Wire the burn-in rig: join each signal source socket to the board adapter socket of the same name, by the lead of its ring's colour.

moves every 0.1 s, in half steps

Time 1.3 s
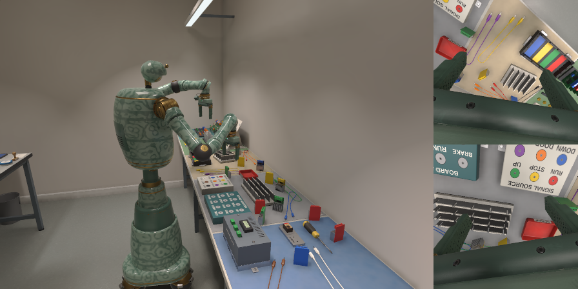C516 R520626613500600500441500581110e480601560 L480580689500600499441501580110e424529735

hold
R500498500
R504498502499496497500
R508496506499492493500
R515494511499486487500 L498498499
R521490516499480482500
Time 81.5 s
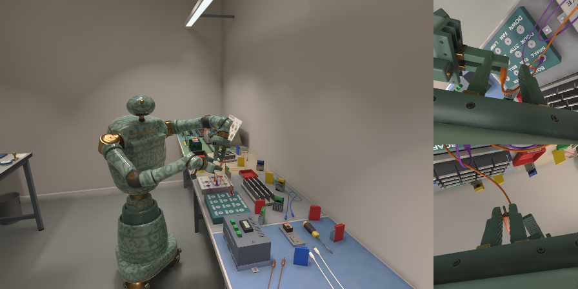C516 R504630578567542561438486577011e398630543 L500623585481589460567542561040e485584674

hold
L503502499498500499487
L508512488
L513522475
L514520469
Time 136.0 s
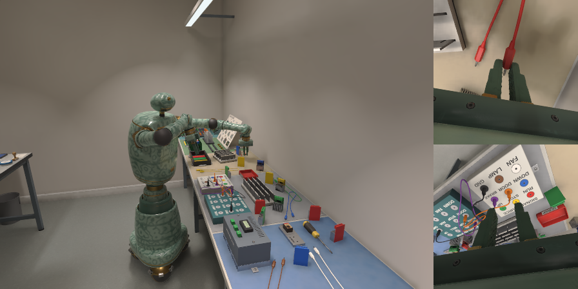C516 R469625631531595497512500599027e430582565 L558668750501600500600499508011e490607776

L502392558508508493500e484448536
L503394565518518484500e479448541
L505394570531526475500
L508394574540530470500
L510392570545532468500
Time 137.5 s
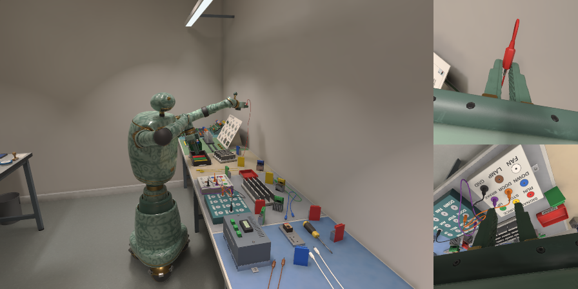C516 R469625631531595497512500599027e430582565 L563573788571522567569497428011e474586797

L501436498512502497500
L499446497
L498446499501500498500
L500448500
L500448500
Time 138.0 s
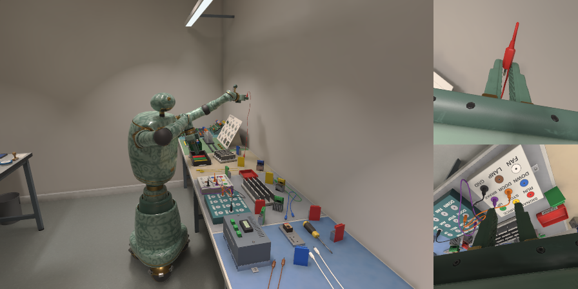C516 R469625631531595497512500599027e430582565 L564557787572517567568500427011e476581793

L498448499
L497444501
L497422501
L498396499e508444458
L496384498e506434448
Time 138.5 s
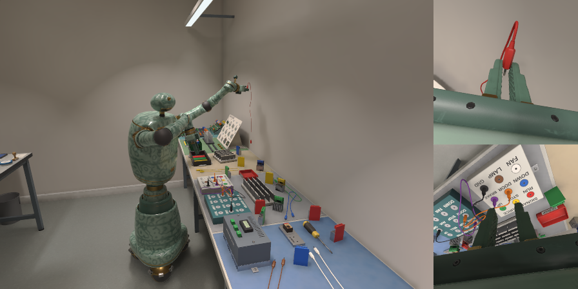C516 R470625631531595497512500599027e430582565 L564538788572518567568500427011e479572786

L495390498e500436447
L494432495501502498500
L493474490501504498500
L493496486502508501500
L489498480501510503500
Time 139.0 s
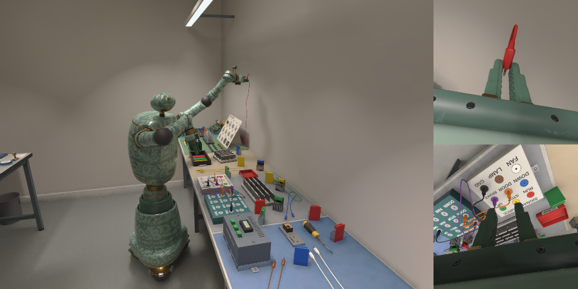C516 R470625631531595497512500599027e430582565 L562522785574517565566500425011e478563779

L485496471499512502500
L483496466497514501500
L481498460499516502500
L479496455498518504500
L477494450498520504500
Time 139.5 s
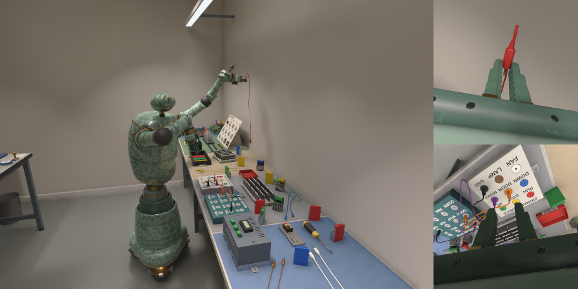C516 R469625631531595497512500599027e430582565 L558522775582519554555501416011e477563781

L474494442498524504500
L469494438498528504500
L467494432498528504500
L466494430499530502500e491492505
L465492427499530502500e489490504
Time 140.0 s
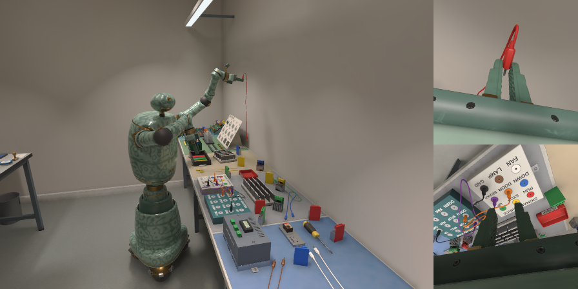C516 R469625631531595497512500599027e430582565 L550520758592522532532501405011e476563782

L464492429498530504500
L463494431499530502500
L464494429499530502500
L464492429497530501500
L462492428498530499500
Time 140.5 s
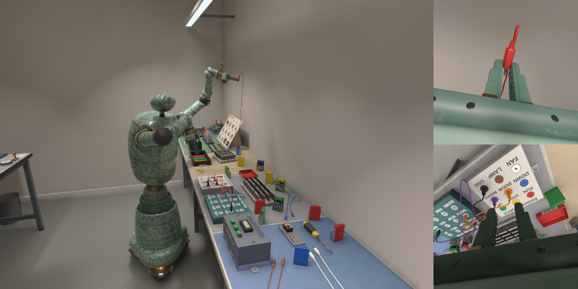C516 R469625631531595497512500599027e430582565 L540519738597524504505500400011e475560781

L461492430500530500500
L463492431500530500500
L464492429500530500500
L462492428498530499500
L460492429498530499500
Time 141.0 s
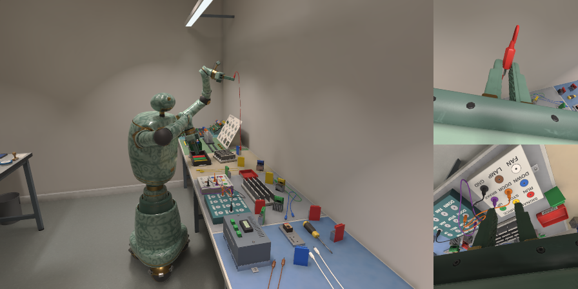C516 R469625631531595497512500599027e430582565 L530517718595523477477500403011e476559778

L460492429499530497500
L460492429499530497500
L460494429499530497500e505494485
R503500503500496500540 L459492431499530497500
R526500525501484498540e527524512 L461492436499528497500
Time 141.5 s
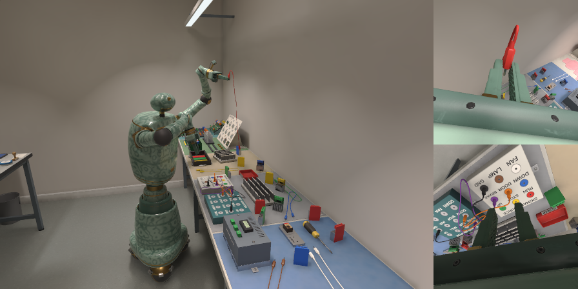C516 R470625631531595497511500599036e430582565 L519515699585521452451500413011e477557774

R552502550504468495534e547536528 L465492441499526497500
R573506568504450491500e556554536 L471494447496524498500
R580504576504438486500e558570542 L473494453496522498500
R581504578506436483500 L472494459499518497500
R575504571506444483500 L478496466499514497500
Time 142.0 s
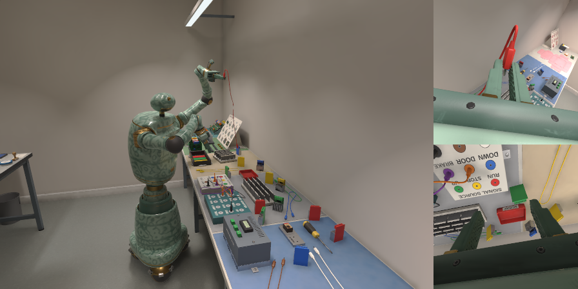C516 R488626649536592516465498594070e444597575 L511514685573519435434500425011e480557768

R546500543503466488500 L487496481499508497500
hold
R499498502502498496500
hold
hold
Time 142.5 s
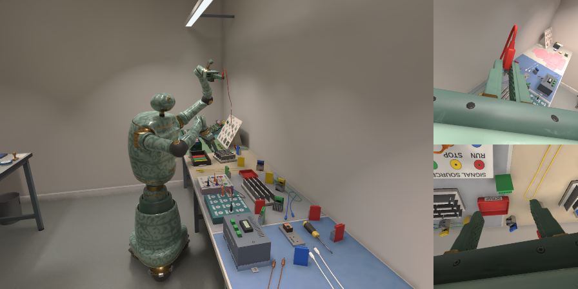C516 R494626654538590523451498587070e447602579 L510513682571518432431500428011e481557767

L500500500
R499498502
hold
hold
hold
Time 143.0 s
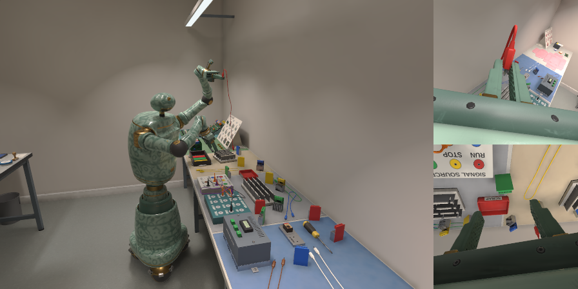C516 R494626654538590523451498587070e448602579 L510513682571518432431500427011e481557767

R517500516500492496500 L496498489500504500500
R531500529499484493500 L494496480498508499500
R522500523500488496500 L494496480498508499500
R507498508 L494496489498506499500
R500496500501500498500 L492496494
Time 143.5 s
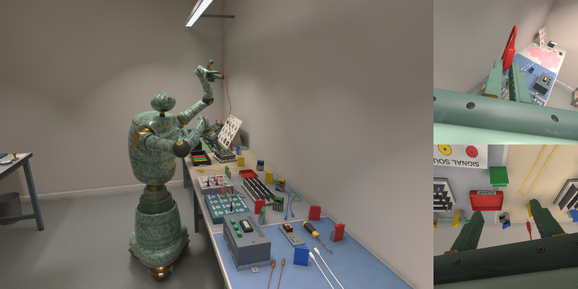C516 R499627658539589526445500583070e450604583 L509513679568517428427500431011e482557765

R498498499
hold
L500500500
hold
hold
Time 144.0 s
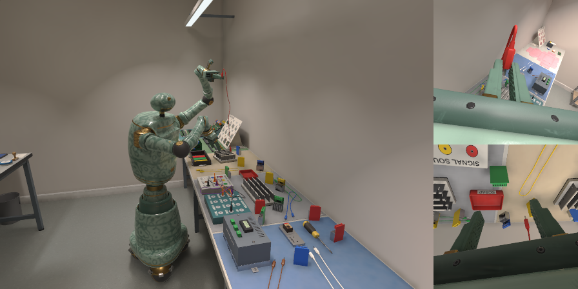C516 R499627658539588526445500584070e450604583 L509513678568517428427500431011e482557765

hold
hold
hold
hold
hold
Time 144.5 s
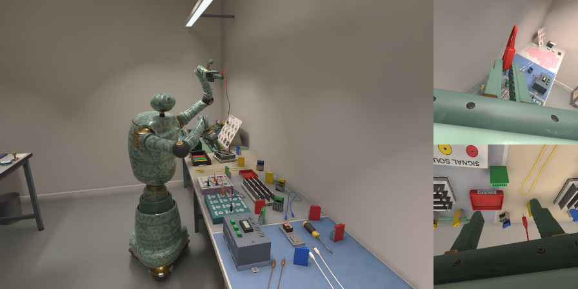C516 R499627658539588526445500584070e450604583 L509513678568517428427500431011e482557765

hold
hold
hold
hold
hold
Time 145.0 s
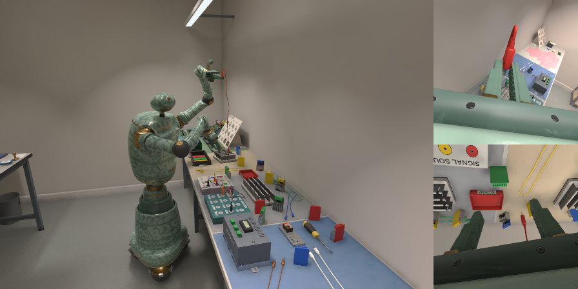C516 R499627658539588526445500584070e450604583 L509513678568517428427500431011e482557765

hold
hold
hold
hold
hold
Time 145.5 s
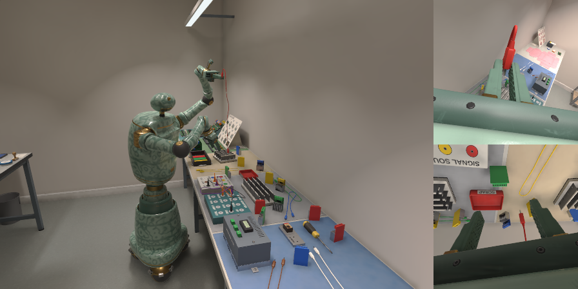C516 R499627658539588526445500584070e450604583 L509513678568517428427500431011e482557765

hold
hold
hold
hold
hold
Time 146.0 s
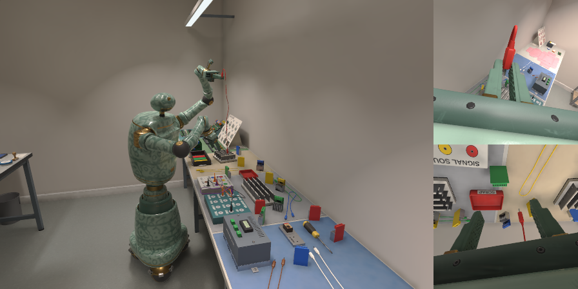C516 R499627658539588526445500584070e450604583 L509513678568517428427500431011e482557765

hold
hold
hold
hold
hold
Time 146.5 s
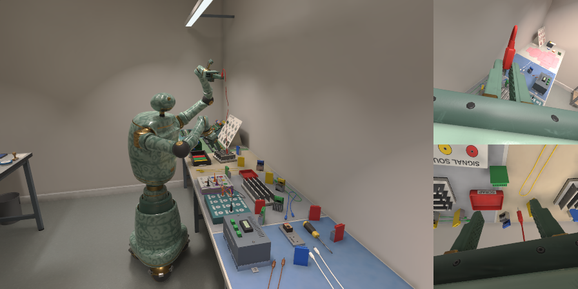C516 R499627658539588526445500584070e450604583 L509513678568517428427500431011e482557765

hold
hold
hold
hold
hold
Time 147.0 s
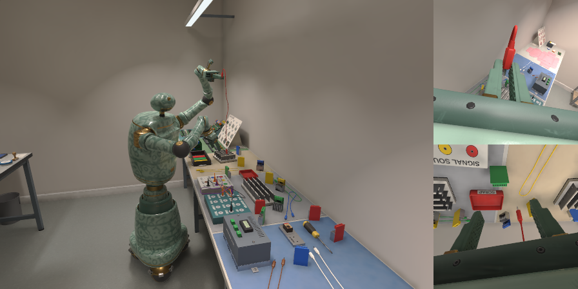C516 R499627658539588526445500584070e450604583 L509513678568517428427500431011e482557765

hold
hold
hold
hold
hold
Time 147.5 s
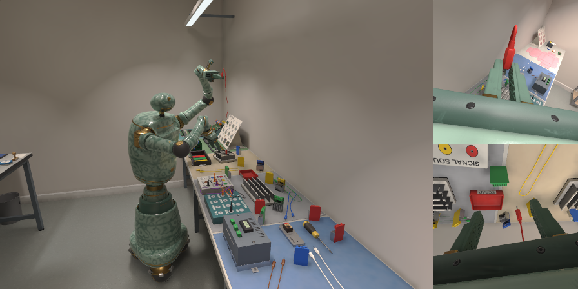C516 R499627658539588526445500584070e450604583 L509513678568517428427500431011e482557765

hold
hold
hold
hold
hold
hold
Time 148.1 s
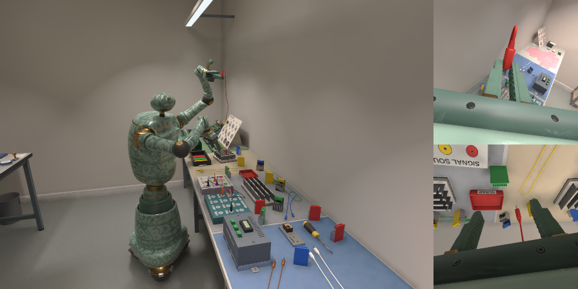C516 R499627658539588526445500584070e450604583 L509513678568517428427500431011e482557765

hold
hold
R503502503500500500480
R522522525499502497500
R541542549497502497500e529534553
R546546554497502497500e528540559
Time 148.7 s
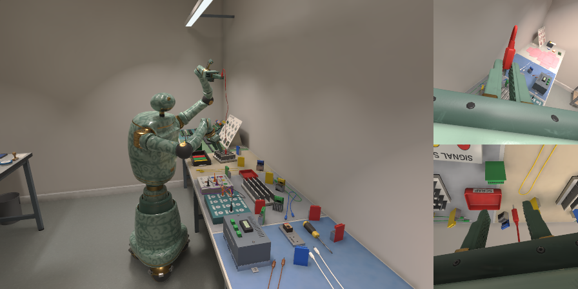C516 R505633665540588524446502584050e453608588 L509513678568517428427500431011e482557765

R539538546
R521520527499500497500
hold
hold
hold
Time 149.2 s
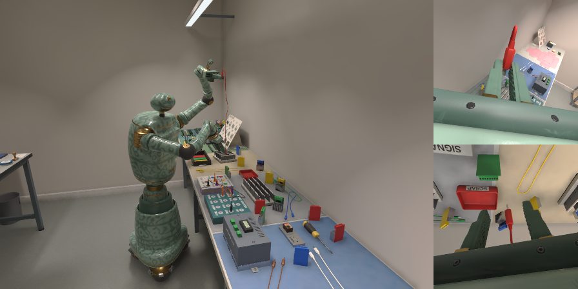C516 R509637669541588523446503584050e456612595 L508513678568517428427500431011e482557765

R516508509501500498484
R529514518
R529512519
R521504516
R511500509
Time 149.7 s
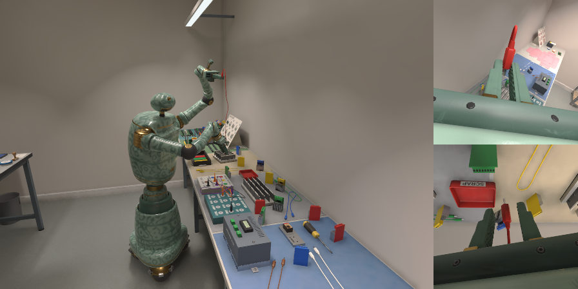C516 R515639673542588523446503584034e458614601 L509513678568517428427500431011e482557765

hold
hold
R498498499500500500466
hold
hold
